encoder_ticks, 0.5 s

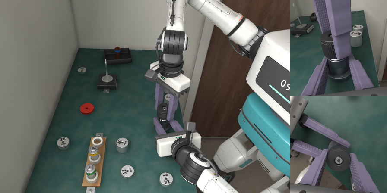R joints -54 137 63 115 113 -78 -135, 397 -180 878, 0 1 -100, 32 -95 -1, 49. L joints 76 23 -97 97 -46 21 -64, 397 -181 829, -9 -93 -35, -100 10 0, 42. Torso joints 230. Base. Camera 657 290 1428, -27 -69 -67, -94 33 4
1434,3609,2761,3356,3339,1157,509,49,2908,2304,946,3152,1524,2284,1321,42,230,0,0,2048

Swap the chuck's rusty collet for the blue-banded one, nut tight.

1512,3647,2668,3359,3384,1218,1208,39,2906,2306,948,3155,1524,2282,1319,31,230,0,0,2048
